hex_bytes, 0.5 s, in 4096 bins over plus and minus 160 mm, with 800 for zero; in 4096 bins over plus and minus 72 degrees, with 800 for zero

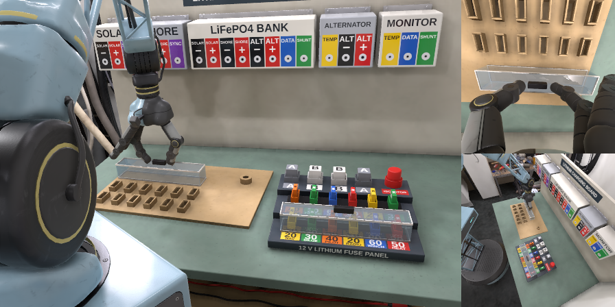R -231 450 1006, 0 100 0, -95 0 30, 49, tips 0 -37 176, 30 122 159, 0 35 177, -30 125 157. Camera 527, -3 41 91, 100 6 0

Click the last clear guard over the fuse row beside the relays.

800801800800800800CDD8008917E98007CC83280073A7DC8007BF834
